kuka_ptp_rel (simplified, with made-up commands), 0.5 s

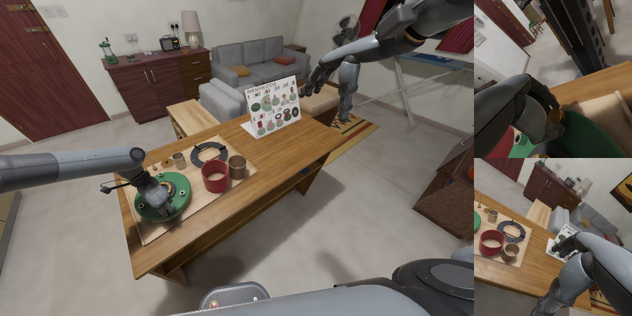R joints 36 91 6 114 -83 90 -157, 439 -245 486, 0 0 -100, 97 25 0, 96, tips 17 -13 122, 29 106 123, 6 107 125, -18 107 121. L joints 78 75 -100 105 133 -62 -106, 432 239 84, 0 0 -100, 62 78 0, 25, tips 17 -25 124, 25 -67 125, 6 -66 125, -14 -43 56. Torso joints 706. Camera 130 -10 660, 68 -8 -73, -12 -99 0

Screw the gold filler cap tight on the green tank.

R: PTP_REL {A1 0.56, A2 0.11, A3 -0.45, A4 -0.41, A5 0.17, A6 0.08, A7 -0.21}
L: PTP_REL {A1 4.22, A2 13.47, A3 -10.61, A4 16.50, A5 -8.71, A6 34.58, A7 42.59}
L: GRIP(38.6)
L: SET_thumb({thumb_x -0.2, thumb_y 4.7, thumb_z -0.2})
L: SET_index({index_x 1.3, index_y -7.1, index_z -0.1})
L: SET_middle({middle_x 0.0, middle_y -7.8, middle_z -0.9})
L: SET_ring({ring_x 0.0, ring_y 1.9, ring_z 6.9})
SET_torso({t1 -2.3})
